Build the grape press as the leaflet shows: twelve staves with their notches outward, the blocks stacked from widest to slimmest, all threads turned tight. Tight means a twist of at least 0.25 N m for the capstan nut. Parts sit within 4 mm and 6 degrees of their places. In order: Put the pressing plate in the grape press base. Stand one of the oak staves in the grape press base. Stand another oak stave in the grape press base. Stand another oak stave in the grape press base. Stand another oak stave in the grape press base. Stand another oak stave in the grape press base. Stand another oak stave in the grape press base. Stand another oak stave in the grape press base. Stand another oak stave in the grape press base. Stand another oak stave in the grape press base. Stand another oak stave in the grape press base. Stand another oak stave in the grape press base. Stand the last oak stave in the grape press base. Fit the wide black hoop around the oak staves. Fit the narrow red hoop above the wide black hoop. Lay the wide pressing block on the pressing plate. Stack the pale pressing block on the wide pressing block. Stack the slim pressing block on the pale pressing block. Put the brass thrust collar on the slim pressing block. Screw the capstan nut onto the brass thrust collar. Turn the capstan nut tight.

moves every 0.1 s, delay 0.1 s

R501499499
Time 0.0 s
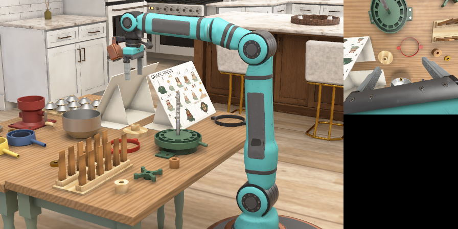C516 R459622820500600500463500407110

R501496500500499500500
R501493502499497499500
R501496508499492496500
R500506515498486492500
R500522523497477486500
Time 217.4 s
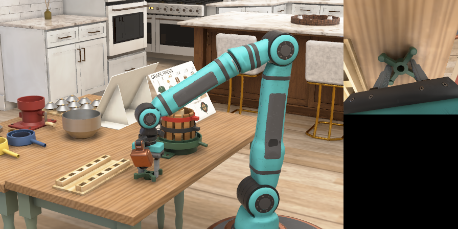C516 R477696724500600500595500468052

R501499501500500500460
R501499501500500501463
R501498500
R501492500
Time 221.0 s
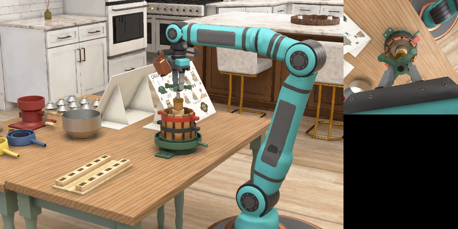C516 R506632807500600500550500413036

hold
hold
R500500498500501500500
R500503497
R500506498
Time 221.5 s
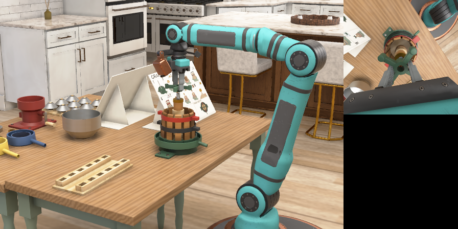C516 R506633806500600499550499413036

R501506499
R501505499
R501504499501504501500
R501502499501522501500
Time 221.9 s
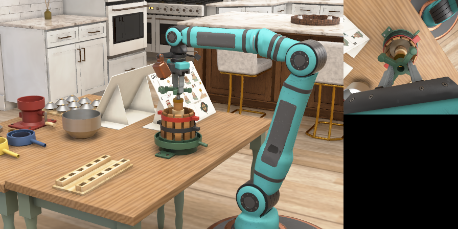C516 R506635806500600500549500413036

R500501499500543501500
R500500499500557500500
R500500499500563500500
R500500499500564500500
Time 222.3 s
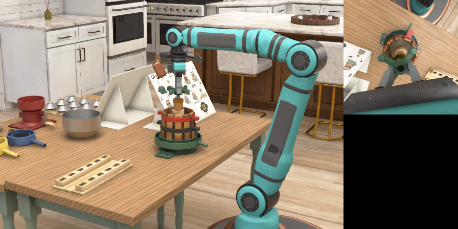C516 R506636806500600500491500400036

R500500499500564500500
R500500499500564500500
R500500499500564500500
R500500499500564500500
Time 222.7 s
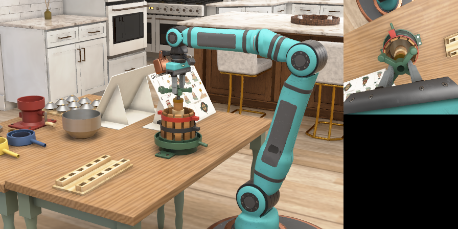C516 R506636806500600500423500436036

R500500499500564500500
R500500499500564500500
R500500499500564500500
R500500499500564500500
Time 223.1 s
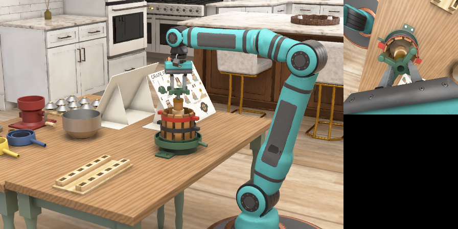C516 R506636806500600500400500509036

R500500499500564500500
R500500499500564500500
R501500499500560500500
R501500499500542500500
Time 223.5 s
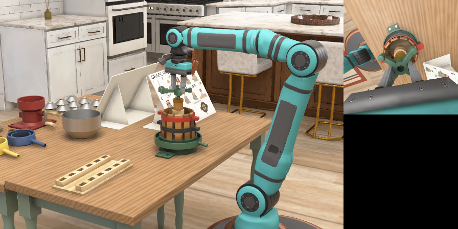C516 R506636806500600500435500576036

R501500499500522500500
hold
hold
hold
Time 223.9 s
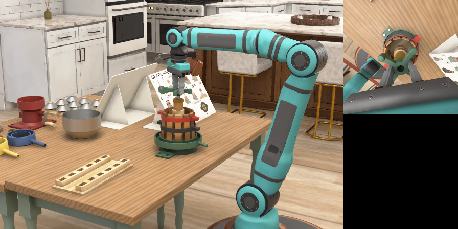C516 R506636806500600500451500587036

R501501498500500500540
R502501496500500500540
R505501492500500500540
R507500489500500500540
R508499486500500500533
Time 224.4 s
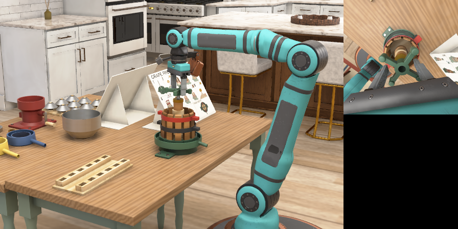C516 R506637805500600500451500587076

R511499486
R521499493
R532499498
R537500491
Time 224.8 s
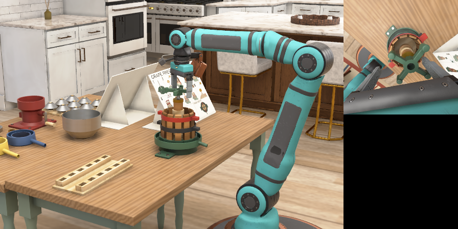C516 R512637801500600500451500587109

R534499478
R521500465
R505499459
R485500463
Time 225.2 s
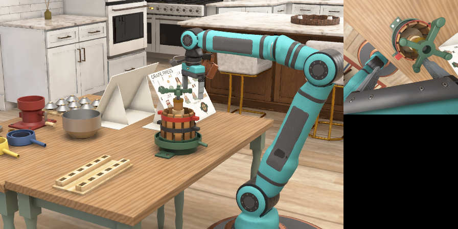C516 R521637795500600500451500587110

R471500472
R461500489
R459500504
R466501522
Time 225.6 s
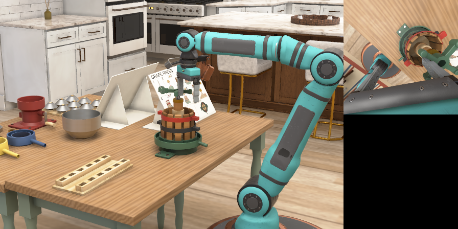C516 R514637785500600501451499587109

R479501534
R498501540
R515500539
R531500527
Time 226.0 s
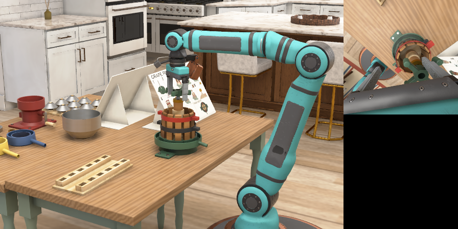C516 R505638796500600500451500587109

R540499512
R541499493
R536499477
R521500465
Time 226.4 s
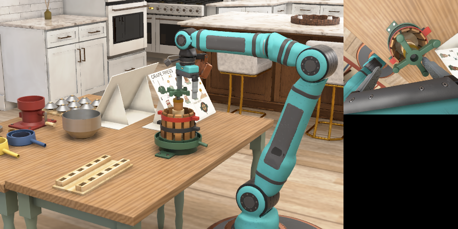C516 R516638801500600500451500587110

R505500459
R486500462
R471500471
R461500488
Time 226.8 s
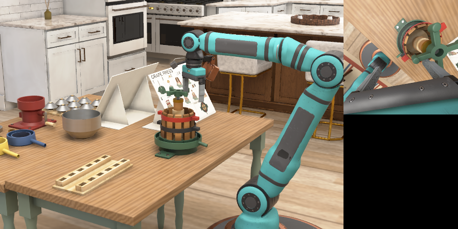C516 R519638787500600501451499587110

R459501505
R466501522
R479501534
R498500540
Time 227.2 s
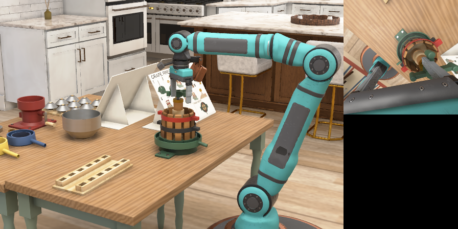C516 R506638789500600500451500587109

R515500538
R531499527
R540500513
R541500494
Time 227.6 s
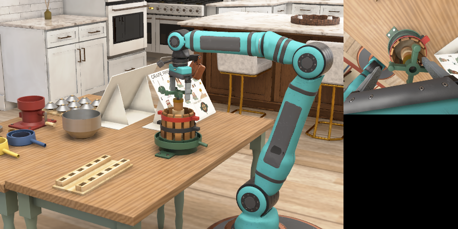C516 R509639800500600499451500587109

R536500477
R521500464
R506500459
R486500462
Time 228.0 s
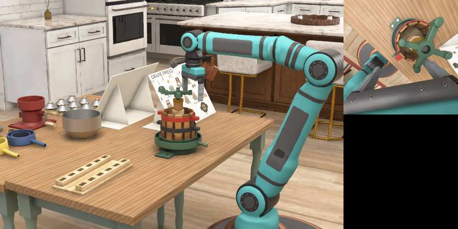C516 R522639793500600500451500587110

R471500471
R461500487
R459500504
R466500522
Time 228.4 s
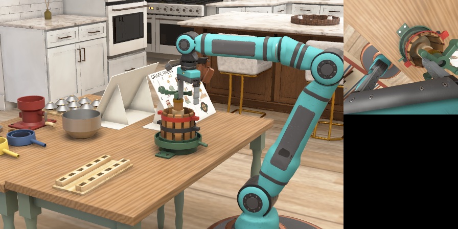C516 R512639785500600501451499587109

R478500535
R497500540
R514500538
R531500527
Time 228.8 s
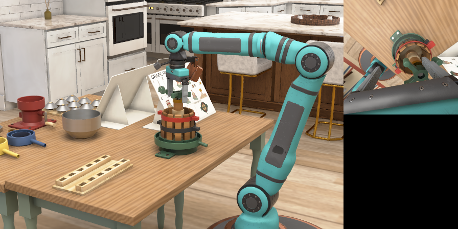C516 R505640796500600500451500587109

R540500513
R542500494
R536500478
R521500465
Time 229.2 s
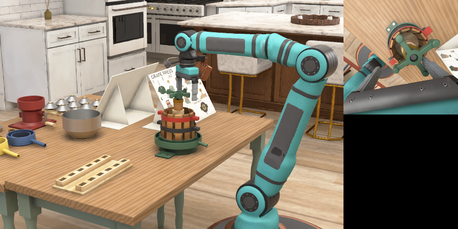C516 R516640801500600499451500587110

R505500459
R486500462
R472500471
R462500488
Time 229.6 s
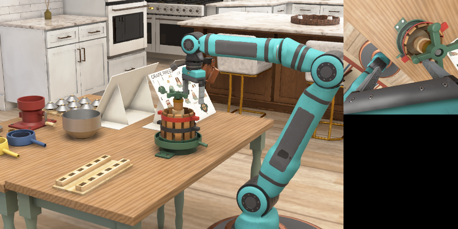C516 R519640787500600501451499587110

R459500504
R466500522
R478501534
R497500540
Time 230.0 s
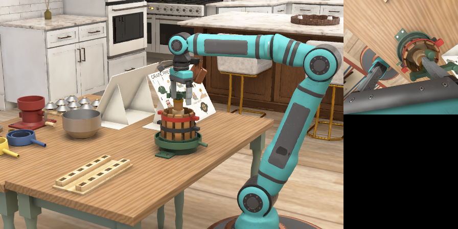C516 R506640789500600500451500587109

R514500538
R530500527
R540500513
R540500493
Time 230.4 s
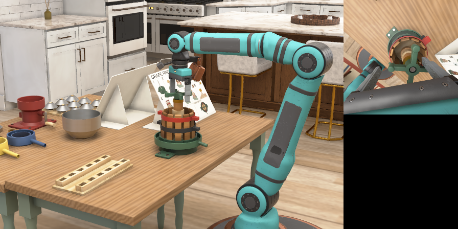C516 R509641800500600499451501587109

R533499479
R520499480
R510499489
R503500497
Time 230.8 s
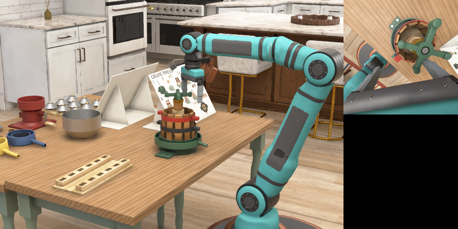C516 R521641796500600500451500587109

hold
hold
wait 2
R501499498
R502499495
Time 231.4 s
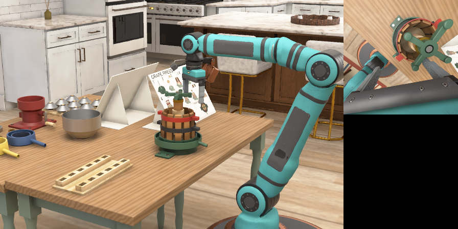C516 R521641796500600500451500587109

R502499493
R502499492
R501499493
R501499493
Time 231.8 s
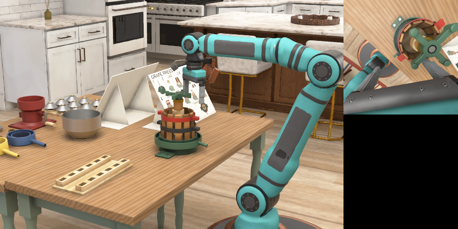C516 R522641794500600500451500587110

R500499493
R500499493
R499499493
R499499493
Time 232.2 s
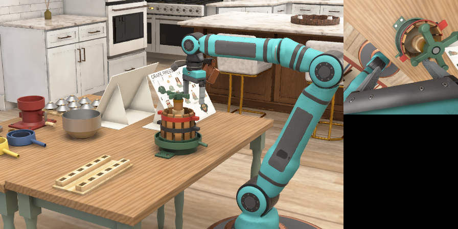C516 R522641792500600500451500587110

R498500493
R498500493
R497500493
R497499494
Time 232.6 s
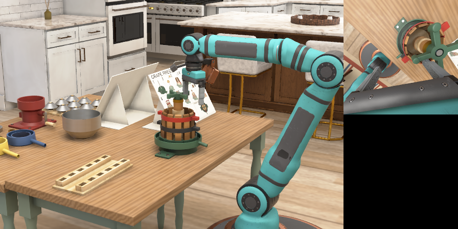C516 R521641789500600500451500587110

R497499494
R496499495
R496499495
R495499495
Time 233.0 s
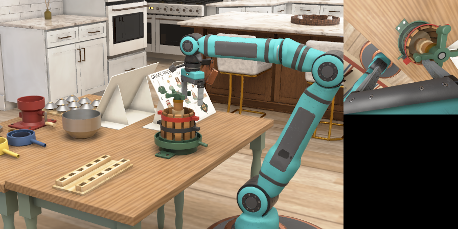C516 R520641787500600500451500587110

R495499495
R495500495
R495500496
R494500497
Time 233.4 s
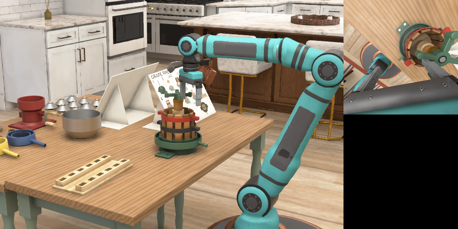C516 R518641786500600500451500587109

R494499497
R494499498
R494499498
R493500499
